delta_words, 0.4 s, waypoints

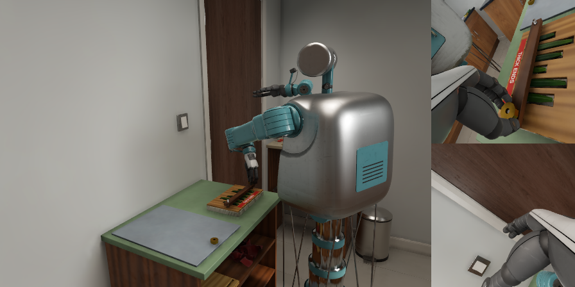R 208 108 1525, -98 3 -17, -16 23 96, 96, tips 15 -12 123, 21 106 124, 4 106 125. L 157 542 1440, 0 100 0, -26 0 97, 27, tips 16 -25 125, 24 -67 125, 7 -68 125. Base. Camera 615, -1 23 97, 100 4 0

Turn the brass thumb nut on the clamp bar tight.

R right 0 tipaway 0 L left 1 ccw 40 open 5t500503500i500497500m500497500 B500500500
